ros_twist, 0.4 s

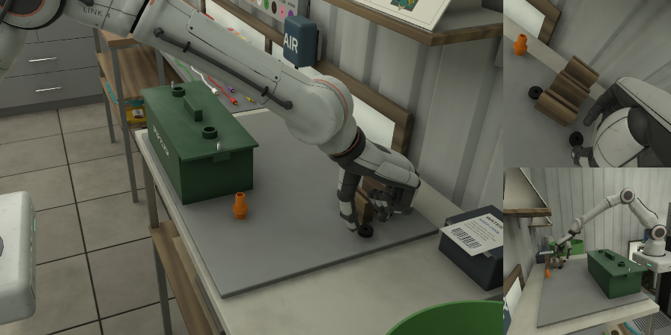R 780 -152 55, 3 0 -100, 100 4 3, 24, tips 21 35 176, 22 98 178, 9 62 106, -14 57 94, -30 55 85. Base. Camera 321 -763 612, 30 80 -52, 94 -35 0

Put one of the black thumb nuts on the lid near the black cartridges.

twist: {linear: {x: 0.000, y: 0.001, z: -0.034}, angular: {x: 0.00, y: 0.00, z: 0.00}}
gripper: {position: 0.024}
thumb: {thumb_x: 0.000, thumb_y: 0.000, thumb_z: 0.000}
index: {index_x: 0.000, index_y: 0.000, index_z: 0.000}
middle: {middle_x: 0.000, middle_y: 0.000, middle_z: 0.000}
ring: {ring_x: 0.000, ring_y: 0.000, ring_z: 0.000}
little: {little_x: 0.000, little_y: 0.000, little_z: 0.000}
cmd_vel: {linear: {x: 0.000, y: 0.000}, angular: {z: 0.000}}
